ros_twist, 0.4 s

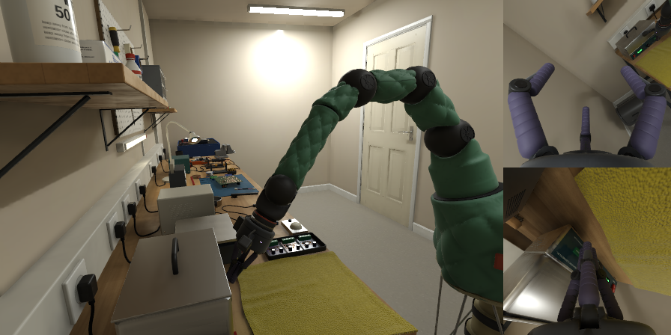R 529 -636 40, 42 -37 -83, -58 59 -56, 2. L 468 9 467, 61 -79 -7, -77 -56 -29, 102. Camera 975 -297 428, -84 -50 -21, -51 86 -4

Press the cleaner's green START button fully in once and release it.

right_twist: {linear: {x: 0.000, y: 0.001, z: 0.000}, angular: {x: 0.00, y: 0.00, z: 0.00}}
right_gripper: {position: 0.000}
left_twist: {linear: {x: 0.000, y: 0.001, z: 0.000}, angular: {x: 0.00, y: 0.00, z: 0.00}}
left_gripper: {position: 0.102}
